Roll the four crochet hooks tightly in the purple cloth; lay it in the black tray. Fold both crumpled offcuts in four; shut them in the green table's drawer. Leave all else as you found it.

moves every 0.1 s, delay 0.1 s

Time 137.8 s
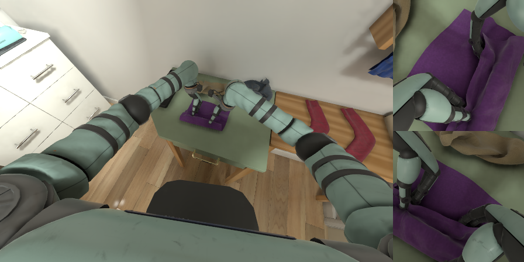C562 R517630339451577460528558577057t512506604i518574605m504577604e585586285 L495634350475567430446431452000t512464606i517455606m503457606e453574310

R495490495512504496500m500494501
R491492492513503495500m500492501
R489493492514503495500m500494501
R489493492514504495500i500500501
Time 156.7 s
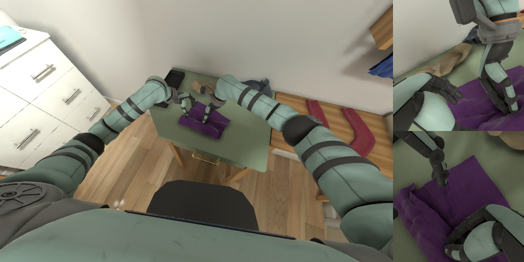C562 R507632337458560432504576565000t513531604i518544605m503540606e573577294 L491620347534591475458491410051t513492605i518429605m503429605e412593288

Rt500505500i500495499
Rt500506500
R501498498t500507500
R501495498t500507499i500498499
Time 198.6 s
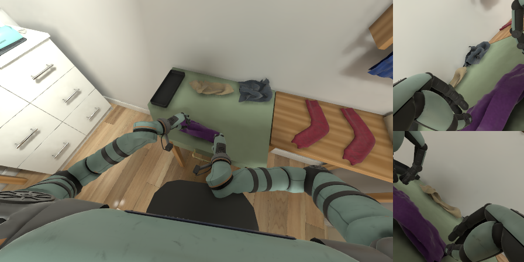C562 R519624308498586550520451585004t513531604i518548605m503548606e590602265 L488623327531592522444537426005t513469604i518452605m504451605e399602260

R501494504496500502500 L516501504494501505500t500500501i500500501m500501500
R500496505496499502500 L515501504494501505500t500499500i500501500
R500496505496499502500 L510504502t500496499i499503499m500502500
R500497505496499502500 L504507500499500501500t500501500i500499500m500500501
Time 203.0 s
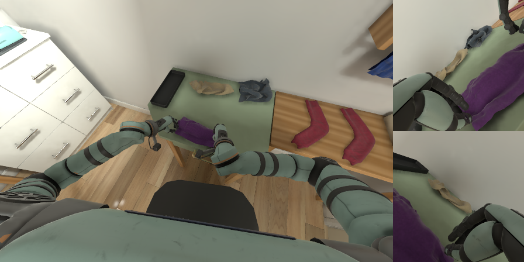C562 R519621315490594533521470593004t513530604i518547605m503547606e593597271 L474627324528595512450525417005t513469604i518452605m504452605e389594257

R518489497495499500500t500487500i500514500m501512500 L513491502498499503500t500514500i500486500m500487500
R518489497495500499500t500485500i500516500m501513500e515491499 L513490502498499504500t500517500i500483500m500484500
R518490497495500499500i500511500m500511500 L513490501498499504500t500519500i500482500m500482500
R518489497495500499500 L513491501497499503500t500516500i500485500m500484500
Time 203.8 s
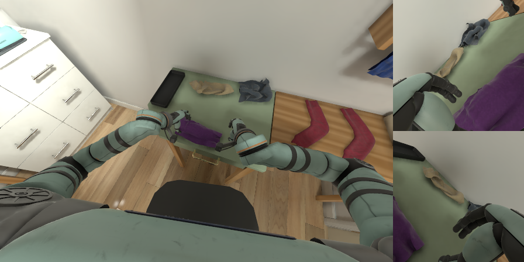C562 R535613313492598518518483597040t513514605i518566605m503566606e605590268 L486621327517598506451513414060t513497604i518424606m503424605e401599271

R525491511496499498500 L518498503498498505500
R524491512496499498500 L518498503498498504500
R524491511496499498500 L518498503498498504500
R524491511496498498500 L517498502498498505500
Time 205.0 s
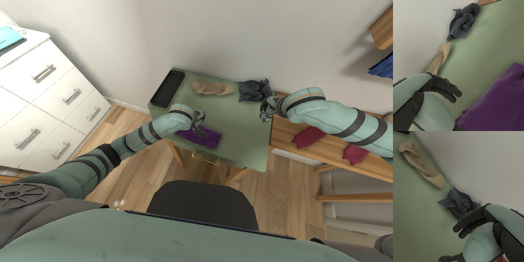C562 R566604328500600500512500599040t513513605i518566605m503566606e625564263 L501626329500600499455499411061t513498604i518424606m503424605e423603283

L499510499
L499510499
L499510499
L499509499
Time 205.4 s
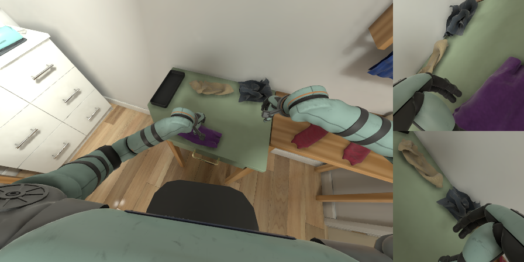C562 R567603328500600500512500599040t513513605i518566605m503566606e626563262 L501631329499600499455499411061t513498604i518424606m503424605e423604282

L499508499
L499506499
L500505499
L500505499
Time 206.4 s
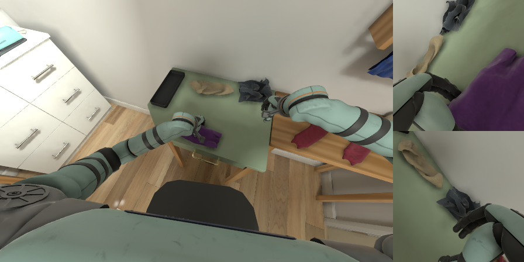C562 R566603328500600500512500599040t513513605i518566605m503566606e626563262 L501636329499600499455499411061t513498604i518424606m504424605e423605280

L499499499502500499500i500504500
Lt500494500i500504500m500505500
Lt500495500i500504500m500505500
Lt500495500i500504500m500505500
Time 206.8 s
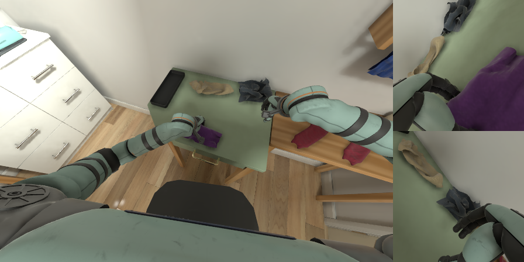C562 R566603328500600500512500599040t513513605i518566605m503566606e626563262 L501636329500600501455501411049t513491604i518429605m504430605e422605280

Lt500496500i500505500m500505500
Lt500496500i500505500m500505500
Lt500496500i500505500m500505500
Li500505500m500505500
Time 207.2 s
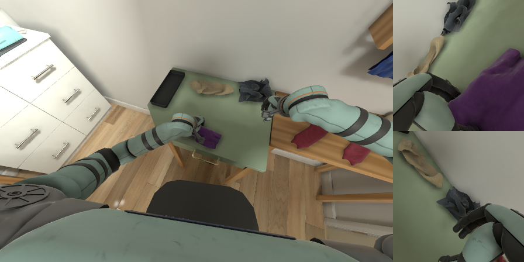C562 R566603328500600500512500599040t513513605i518566605m503566606e626563262 L501636329500600501455501411041t513488604i518434606m504434605e422605280

Lt500496500i500506500m500506500
Lt500499500
Li500507499m500506499
Lt500499500i500507499m500507499
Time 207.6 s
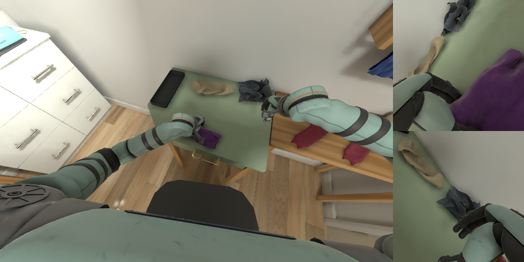C562 R566603328500600500512500599040t513513605i518566605m503566606e626563262 L501636329500600501455501411039t513489605i518438606m504438606e422605280

Lt500499500i500506500
Lm500506500
Lt500498500i500506500m500506500
Li500508499m500507499
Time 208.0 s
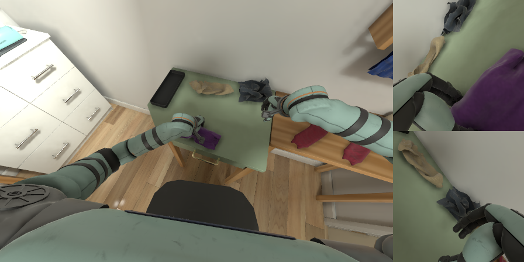C562 R566603328500600500512500599040t513513605i518566605m503566606e626563262 L501636329500600501455501411038t512492605i518442606m503441606e422605280

Lt500498500i500508499m500507499
Lt500498500i500508499m500507499
Lt501498500i499508499m500507499
Li499508499m500507499
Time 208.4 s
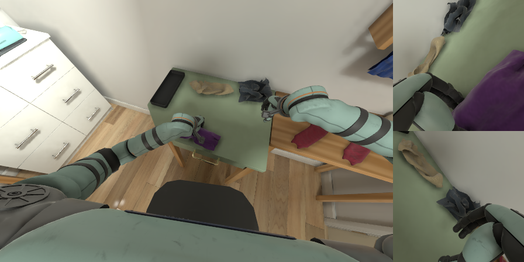C562 R566603328500600500512500599040t513513605i518566605m503566606e626563262 L501636329500600501455501411038t512497604i518447606m503446606e422605280

Lt500497500i500508499m500507499
Lt500497500i500508499m500507499
Li500505499m500503499
Lt500491500i499506498m500503498
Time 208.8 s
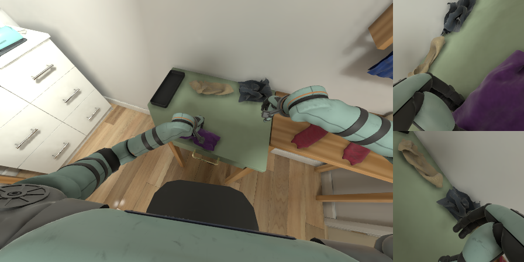C562 R566603328500600500512500599040t513513605i518566605m503566606e626563262 L501636329500600501455501411035t513498604i518451606m503451606e422605280

Lt500486500i499509497m500504498
Lt500486500
Lt500486500i499509497
Lm501505498
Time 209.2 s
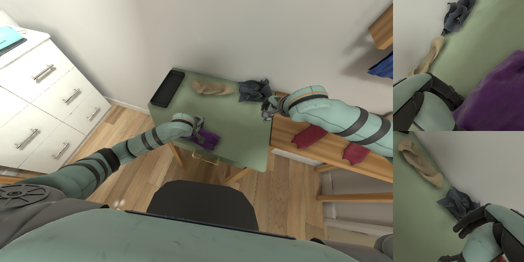C562 R566603328500600500512500599040t513513605i518566605m503566606e626563262 L501636329500600501455501411033t513497604i518452606m503451606e422605280

Lt500486500i499509497
hold
hold
hold
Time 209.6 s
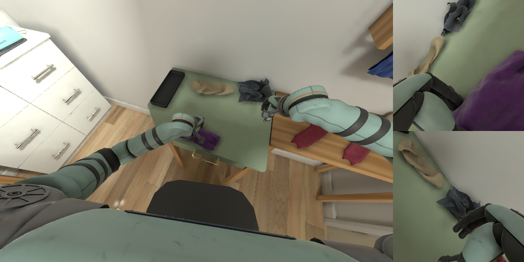C562 R566603328500600500512500599040t513513605i518566605m503566606e626563262 L501636329500600501455501411033t513497604i517452606m504451606e422605280

hold
hold
L499499499
L499498499
L499497499i500509497
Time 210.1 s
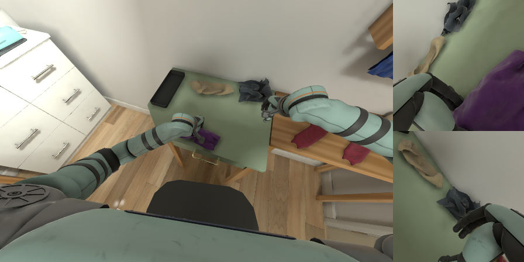C562 R566603328500600500512500599040t513513605i518566605m503566606e626563262 L501636329500600501455501411032t513497604i517452606m504452605e422605280

L500497500t500486500
L500496500
L499495499i499509497
L499494499
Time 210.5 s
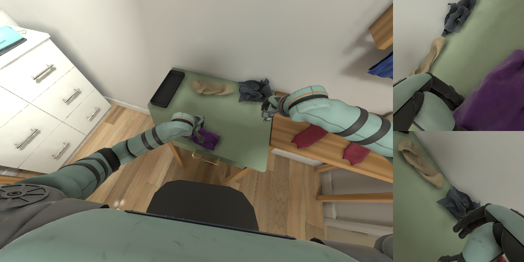C562 R566603328500600500512500599040t513513605i518566605m503566606e626563262 L501635329500600501455501411031t513496604i518453606m504452605e422605280

L499494499
L500495499
L500495500
Le499497504
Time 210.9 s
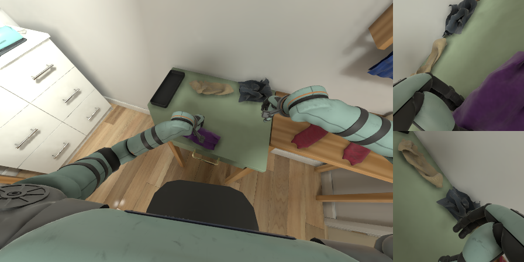C562 R566603328500600500512500599040t513513605i518566605m503566606e626563262 L501633329500600501455501411031t513496604i518453606m504452605e422605280

L499497499
hold
hold
hold
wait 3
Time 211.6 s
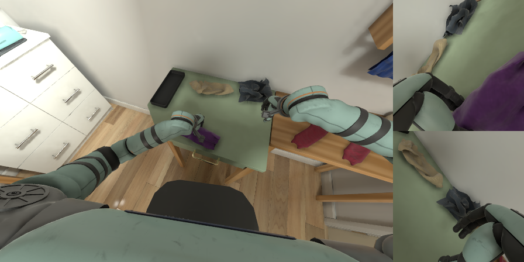C562 R566604328500600500512500599040t513513605i518566605m503566606e626563262 L501633329500600501455501411031t513496604i518453606m504452605e422604281

L499498499
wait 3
L498495501500501500500
L498491502500502500500
L498490502500503500500
L498490502499503500500
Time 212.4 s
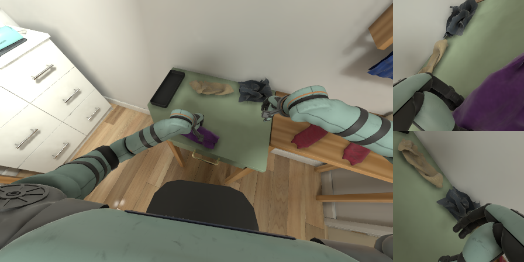C562 R566603328500600500512500599040t513513605i518566605m503566606e626563262 L501631330500600501453501412031t513496604i518453606m504452605e422603282

L498490502499503500500
L497491503500504500500
L495491505500506500500
L493491507501508500500
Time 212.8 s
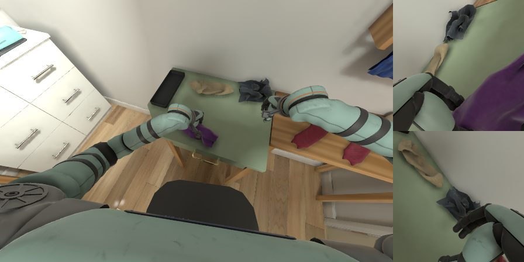C562 R566604328500600500512500599040t513513605i518566605m503566606e626563262 L500628331500600500449500414031t513496604i518453606m504452605e420601284

L491492508501510500500
L491492508500510499500
L491491509500510499500
L491491509501510499500
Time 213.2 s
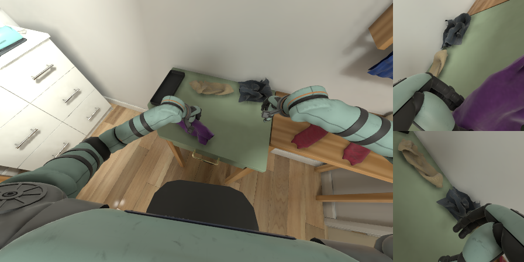C562 R566603328500600500512500599040t513513605i518566605m503566606e626563262 L497624335501600501437501422031t513496604i518453606m504452605e415596287

L492492508501510499500
L492492508501510499500
L491492508501510499500
L491492509501510500500
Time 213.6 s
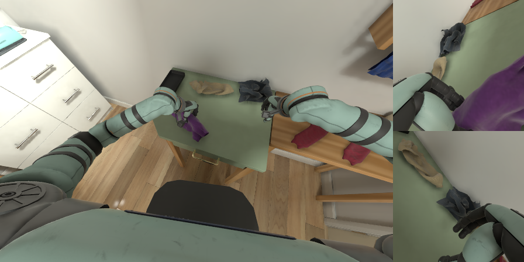C562 R566603328500600500512500599040t513513605i518566605m503566606e626563262 L493622339502600502426503433031t513496604i518453606m504452605e410591289

L492494510500511500500
L492496511500512499500
L492497511500512499500
L492497512501512499500
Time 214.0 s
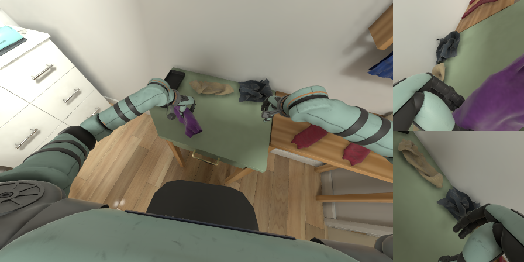C562 R567603328500600500512500599040t513513605i518566605m503566606e626563262 L490620343503600502416504446030t513495604i518453606m504452605e407587291

L492497512501512499500
L492497512500512499500
L492497512500512499500
L493497511501512500500
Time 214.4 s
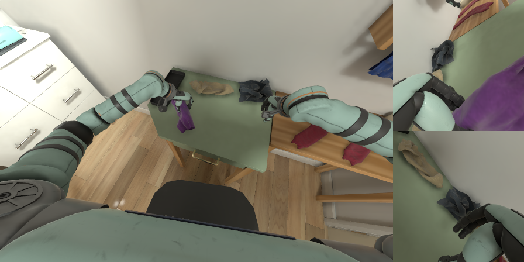C562 R567603328500600500512500599040t513513605i518566605m503566606e626563262 L486619349505600502407506463030t513495604i518453606m504452605e407583294

L493497511501512500500
L492497511501512500500
L492497512501512499500
L493497512500512499500
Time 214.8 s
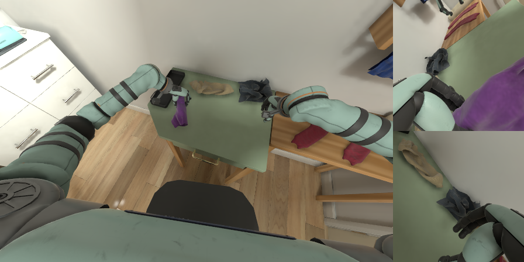C562 R566603328500600500512500599040t513513605i518566605m503566606e626563262 L483619354506600501402506480030t513495604i518453606m504452605e409581297

L494497510500510500500
L495498508500509500500t501488499i499509498m500506499
L496498508500509500500t500490499i499507498m500506499
L496498508501509500500t500492499i500506498m500507499
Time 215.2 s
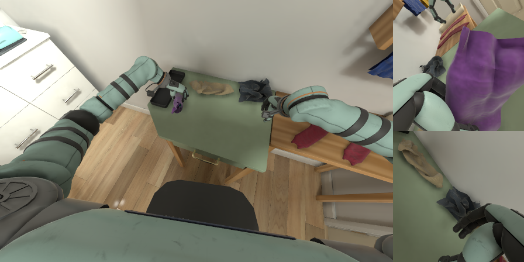C562 R566603328500600500512500599040t513513605i518566605m503566606e626563262 L480618359508600500400508496015t513486605i517461604m504455605e413579301

L496498508501509500500t500493499i500506498m500506500
L496499507500509500500
L496498507500509500500t500492498m500505499
L496498508500509500500t500490499i499502499
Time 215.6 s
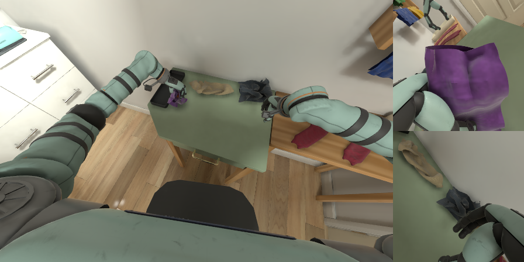C562 R567603328500600500512500599040t513513605i518566605m503566606e626563262 L479618363508600499401508510006t513481604i518466603m504461605e418576304

L496498508500509500500t500490498
L496498507500508500500t500489498
L498498503501505500500
L499498500
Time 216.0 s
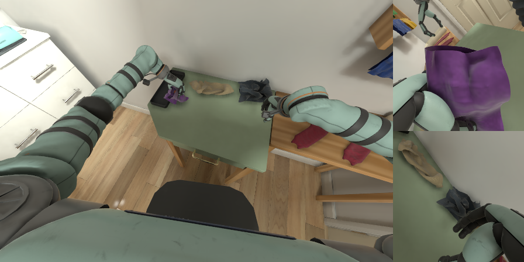C562 R566603328500600500512500599040t513513605i518566605m503566606e626563262 L477618367509600498403509524005t513481604i517466603m503462605e425573308

hold
hold
hold
hold
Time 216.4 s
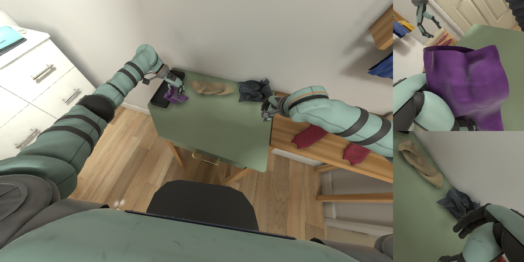C562 R566603328500600500512500599040t513513605i518566605m503566606e626563262 L477618367508600498404508525005t513481604i517466603m503462605e425573309

hold
hold
hold
hold
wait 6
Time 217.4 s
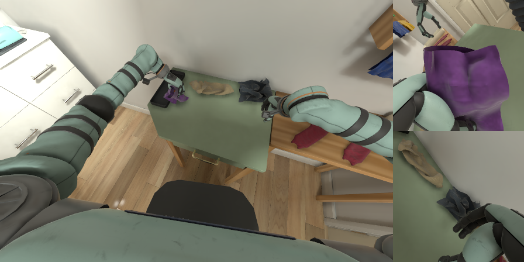C562 R566603328500600500512500599040t513513605i518566605m503566606e626563262 L477618367508600498404508525005t513481604i517466603m503462605e425573309

hold
Lt500491498
Lt500495499i500499500m501502499
hold
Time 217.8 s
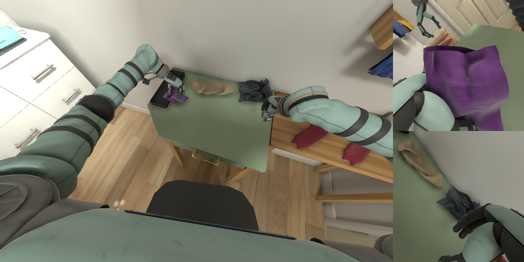C562 R566603328500600500512500599040t513513605i518566605m503566606e626563262 L477618367508600498404508525005t513481604i517466603m503462605e425573309

hold
Lm500502499
hold
hold
hold
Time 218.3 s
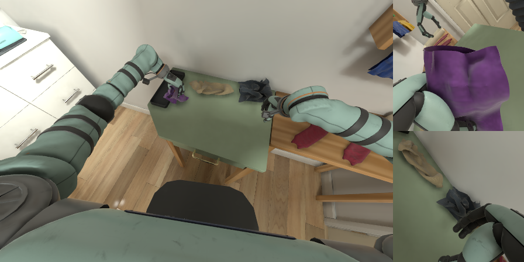C562 R566603328500600500512500599040t513513605i518566605m503566606e626563262 L477618367508600498404508525005t513481604i517465603m504462605e425573309

L500500497503501499500
L499501495506501498500
L499501494507501497500
L499502494508501497500
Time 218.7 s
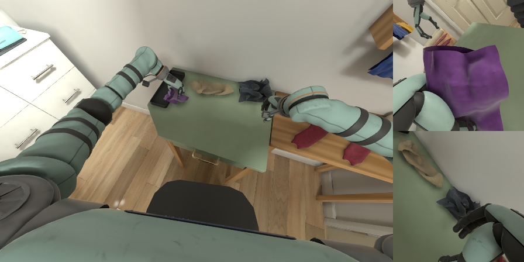C562 R566603328500600500512500599040t513513605i518566605m503566606e626563262 L477619366510599504404508527005t513481604i517465603m504462605e423574307

L500503494508502497500
L499502494507501498500
L499502494507501498500
L500502494508501497500
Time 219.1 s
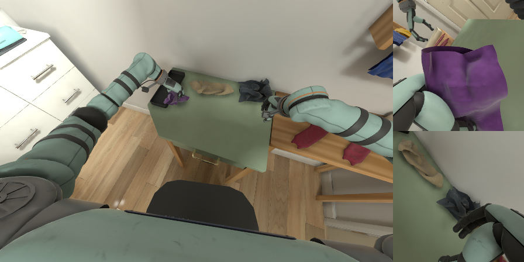C562 R567603328500600500512500599040t513513605i518566605m503566606e626563262 L477620365513598515405509529005t513481604i517465603m504462605e418579303

L500502495508501497500
L500501495508501497500
L500501494507501498500t500494499
L499501494507501498500i501500500
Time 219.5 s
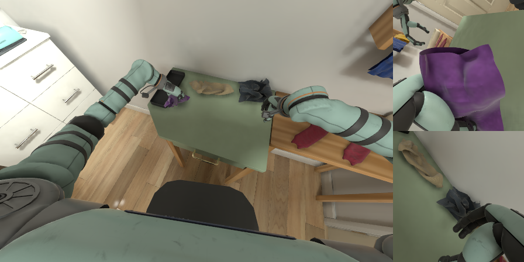C562 R567603328500600500512500599040t513513605i518566605m503566606e626563262 L477622363518595527406509532005t513481604i517466602m504462605e414583298

L499502495508500497500i501500500
L500502495508500497500t500493499i499500500
L500501495508501497500i499500500m500503499
L500501495507501498500
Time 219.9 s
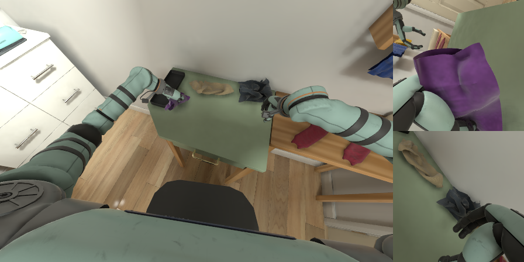C562 R567603328500600500512500599040t513513605i518566605m503566606e626563262 L477623362521590537406508534004t514480604i517466602m504461606e411587293

L500500495506500498500
L499500496506500498500
L499500497505500498500
L500500497505500498500t499494499
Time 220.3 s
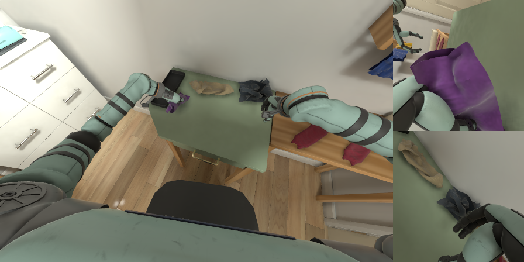C562 R567603328500600500512500599040t513513605i518566605m503566606e626563262 L477624360524586546407508535004t514480604i517465603m503461606e409591289

L500499497505500498500t499493499i500502499
L500499497505500499500t499492499m501504497
Lt499491498i500503498m501505497
hold
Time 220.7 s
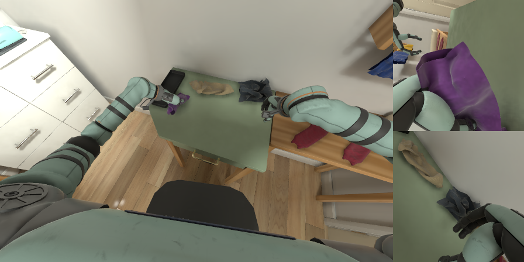C562 R567603328500600500512500599040t513513605i518566605m503566606e626563262 L477624360526582551407507535004t514479604i517465603m503460606e408593286

hold
hold
hold
Li499503499
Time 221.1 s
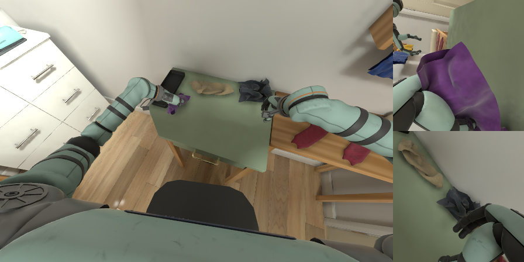C562 R567603328500600500512500599040t513513605i518566605m503566606e626563262 L477624360526582551407507535004t514479604i517465603m504460606e408593285

hold
L501500497501500500500
L503502495
L505503495501500501500
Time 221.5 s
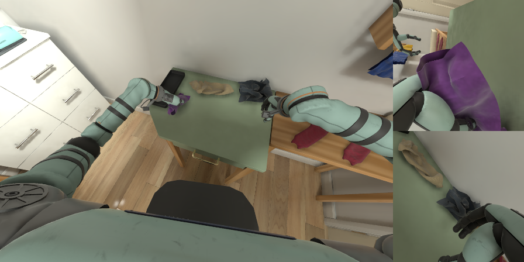C562 R567603328500600500512500599040t513513605i518566605m503566606e626563262 L478625359525582552407507535003t514478604i516465603m504460606e408594285

L505503495
L504504494500500501500
L504504494500500501500
L505504494500500502500
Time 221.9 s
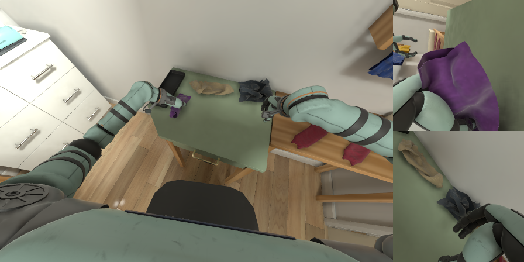C562 R567603328500600500512500599040t513513605i518566605m503566606e626563262 L480627357524582552407505535002t514478604i516465603m504461606e409595284

L507505494
L508505494499500502500
L507505494
L507505494499500501500
